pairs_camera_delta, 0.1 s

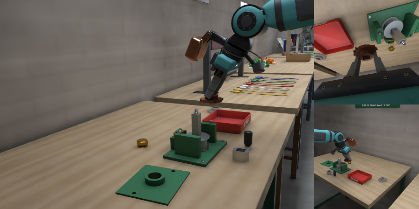R 164 -35 810, -37 82 44, -51 21 -83, 37. Camera 302, -5 -97 -23

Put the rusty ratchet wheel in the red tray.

position x=+35 y=+4 z=+54 rotation rx=+0.7 ry=+5.4 rz=+1.1 grip=-10
